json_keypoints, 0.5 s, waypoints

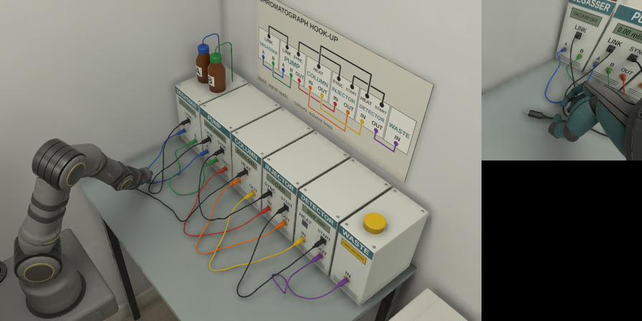R 418 222 40, -9 44 -89, 100 8 -6, 10, tips 15 24 90, 15 55 91, 6 37 62. Base. Camera 20 -854 1163, 44 59 -68, 79 -61 -1
{"arm": {"points": [428.1, 168.9, 147.5, 402.8, 220.4, 41.0, 432.2, 222.7, 39.3], "thumb": [14.7, 23.6, 90.2], "index": [14.9, 54.9, 91.3], "middle": [5.6, 36.7, 62.2]}, "base": [0.0, 0.0, 0.000]}

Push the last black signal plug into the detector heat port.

{"arm": {"points": [433.3, 176.4, 123.7, 400.7, 224.6, 17.7, 428.7, 234.5, 17.7], "thumb": [14.7, 23.4, 90.3], "index": [14.9, 55.0, 91.3], "middle": [5.6, 36.7, 61.8]}, "base": [0.0, 0.1, 0.000]}
